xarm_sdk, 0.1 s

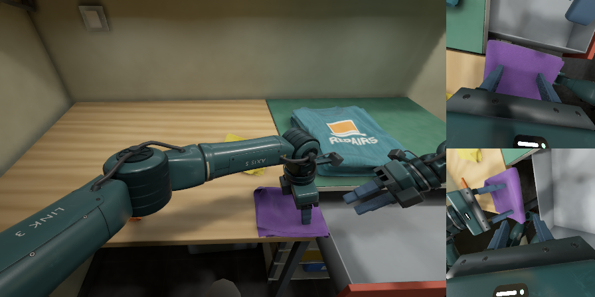R 424 -310 867, -1 71 -70, 0 -70 -71, 50. L 451 -202 818, 0 -25 -97, -100 -1 0, 69. Base. Head 0 40. Camera 114 0 1296, 77 0 -64, 0 -100 0
right.set_servo_cartesian([423.7, -309.9, 867.3, -134.8, 0.4, 0.6])
right.set_gripper_position(390)
left.set_servo_cartesian([451.0, -202.1, 817.8, 179.7, -14.3, -89.6])
left.set_gripper_position(536)
base.move(0.0, 0.0, 0.0)
head.move(0.0, 40.0)

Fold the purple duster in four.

right.set_servo_cartesian([424.3, -309.0, 866.7, -134.7, 0.3, 0.6])
left.set_servo_cartesian([451.0, -202.2, 817.8, 179.8, -14.4, -89.7])
base.move(0.0, -0.1, 0.0)
head.move(0.0, 39.9)
